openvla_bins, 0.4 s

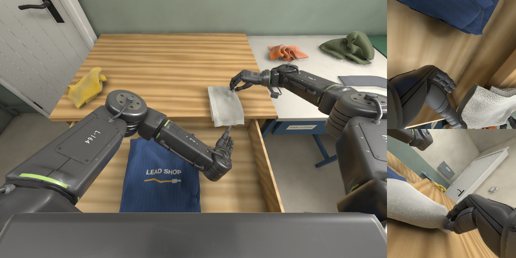R 176 -179 658, -57 33 75, -79 -47 -40, 3, tips 12 30 105, 18 45 106, 4 47 106, -11 38 102, -23 40 92. L 131 23 612, 42 -77 49, 0 -54 -84, 58, tips 6 18 100, 18 -53 105, 3 -52 105, -11 -54 102, -24 -55 92. Base. Head 0 57. Camera 636, 0 -54 -84

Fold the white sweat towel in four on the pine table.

128 128 128 128 128 128 0 128 128 128 128 128 128 128 128 128 128 128 128 128 128 128 128 108 140 128 128 128 191 128 129 127 128 128 128 128 128 128 128 128 128 128 128 128 128 128 128 128 128
